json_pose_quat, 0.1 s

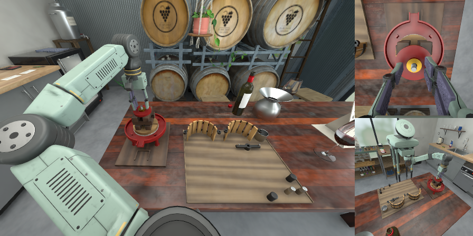R 716 174 237, 0 0 -100, 3 100 0, 44. Base. Head 0 40. Camera 241 0 554, 77 0 -64, 0 -100 0
{"arm": {"position": [0.716, 0.174, 0.237], "rotation": [0.002, -0.014, -1.000, 0.002], "gripper": 0.044}, "base": [0.000, 0.000, 0.000], "head": [-0.001, 0.699]}

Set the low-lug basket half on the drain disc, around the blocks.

{"arm": {"position": [0.719, 0.151, 0.262], "rotation": [0.002, 0.043, -0.999, 0.002]}}
